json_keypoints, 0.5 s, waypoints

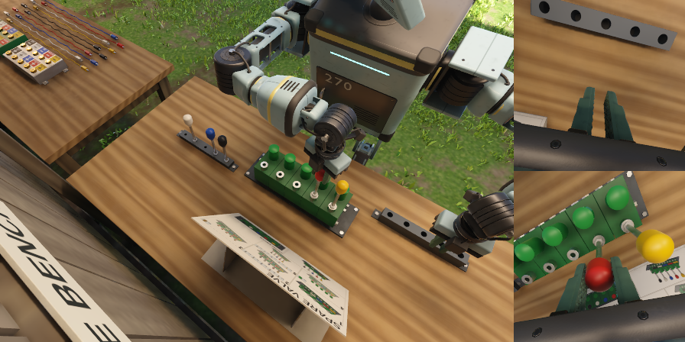R 401 64 235, -1 1 -100, 28 96 1, 30. L 373 408 171, 0 -1 -100, 1 100 -1, 14. Base. Camera 811 170 904, -41 -33 -85, -59 81 -3
{"right": {"points": [402.2, 62.1, 354.8, 393.8, 40.0, 234.5, 407.7, 87.7, 235.1]}, "left": {"points": [372.8, 409.0, 291.4, 373.4, 425.2, 171.3, 373.2, 391.0, 171.5]}, "base": [0.0, 0.0, 0.000]}

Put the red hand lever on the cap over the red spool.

{"right": {"points": [403.7, 63.2, 353.7, 392.4, 61.6, 233.9, 412.0, 66.1, 233.6]}, "left": {"points": [373.4, 409.0, 290.6, 373.8, 425.2, 170.5, 373.6, 391.1, 170.7]}, "base": [0.2, 0.0, 0.000]}
